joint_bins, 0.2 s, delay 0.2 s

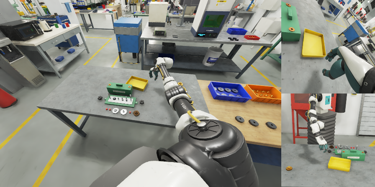R joints 44 38 50 41 -66 -26, 570 -563 143, 0 0 -100, 100 0 0, 35, tips 15 22 124, 23 72 125, 7 72 125, -10 40 66, -21 39 60. Torso joints 457. Base. Head -36 47. Camera 56 -53 708, 55 -39 -74, -58 -81 0

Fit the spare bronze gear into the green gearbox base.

128 128 128 128 128 128 94 128 128 128 128 128 128 128 128 128 128 128 128 128 128 128 128 116 104 136 128 128
